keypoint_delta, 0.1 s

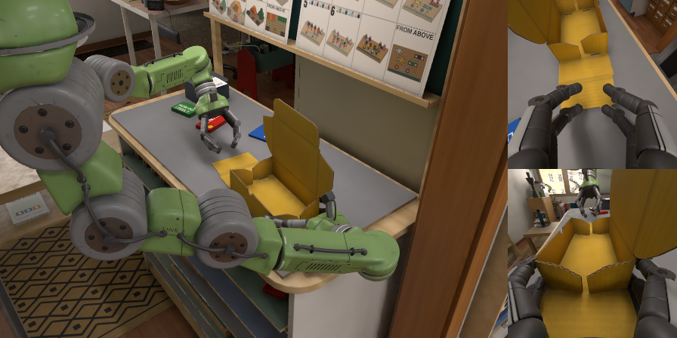R 86 675 808, -50 27 83, 86 0 51, 124, tips 18 -80 140, 18 60 148, -18 60 147, -18 -80 141. L -93 655 1085, 33 73 -61, -93 14 -34, 30, tips 18 23 146, 18 -23 147, -18 -23 146, -18 23 146. Base. Camera 718, -1 56 83, 100 2 0

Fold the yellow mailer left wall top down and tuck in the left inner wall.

R500503500512500508487499493t500509503i500490501m500465500r500535508 L483515531508492493496503501t500500500i500500500m500500500r500500500 B500500500
